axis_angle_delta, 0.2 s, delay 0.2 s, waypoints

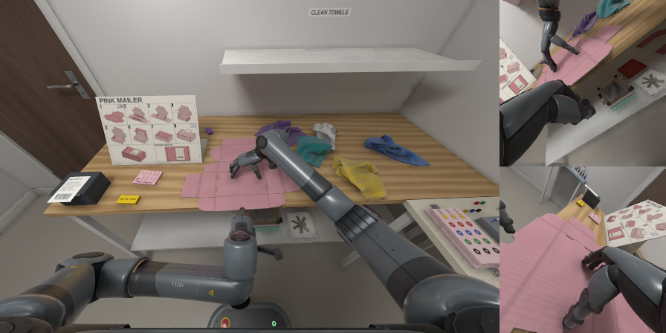R 606 15 16, 2 3 -100, 12 99 3, 96, tips 17 -14 122, 29 106 123, 6 106 124, -18 107 121. L 354 10 -14, 3 0 -100, -100 -7 -3, 0, tips 39 -61 103, 25 -44 65, 6 -40 65, -20 -127 112. Base. Head 0 46. Camera 127 -1 563, 70 0 -72, 0 -100 0

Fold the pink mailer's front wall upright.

right position: 0.0 -0.1 -1.2; rotation: -0.86 0.51 -0.01 2.0; thumb: 0.1 0.2 0.1; index: 0.0 0.0 0.0; middle: 0.0 0.2 0.1; ring: 0.0 0.0 0.0
left position: 3.0 0.2 1.9; rotation: 0.11 -0.99 0.01 5.9; thumb: -0.1 -0.4 -0.2; index: 0.0 0.3 0.0; middle: 0.0 0.0 0.0; ring: 0.0 -0.1 -0.1
base: 0.0 0.0 0.1
head: -0.1 0.0
